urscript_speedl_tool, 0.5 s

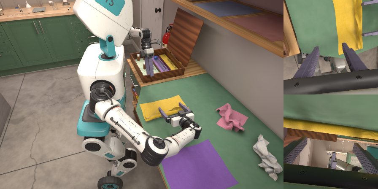R 170 760 750, -31 27 91, -95 -1 -32, 128. L 50 653 962, 13 91 -40, 28 -42 -86, 64. Base. Camera 812, -1 66 75, 100 1 0

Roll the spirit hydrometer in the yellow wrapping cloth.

speedl(in_tool([0.016, 0.001, 0.003, 0.01, -0.02, 0.01]), a=5) # right
rq_move(0) # right
speedl(in_tool([0.000, 0.000, 0.000, 0.00, 0.00, 0.00]), a=5) # left
rq_move(128) # left
set_base([0.000, 0.000, 0.000])
